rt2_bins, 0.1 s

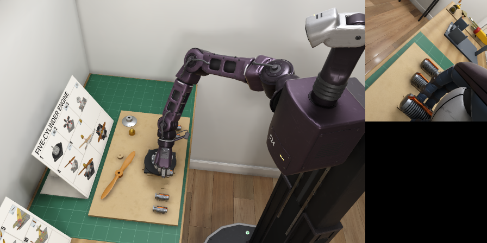R 373 -255 76, 1 -1 -100, 34 94 -1, 19, tips 13 22 104, 20 54 106, 5 54 105, -8 34 51, -17 33 46. Base. Camera 549 476 1179, -20 -65 -73, -97 24 5

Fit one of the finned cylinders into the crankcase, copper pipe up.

0 120 115 129 129 128 128 242 128 128 128 128 128 128 128 128 128 128 128 126 128 128 127 128 128 128
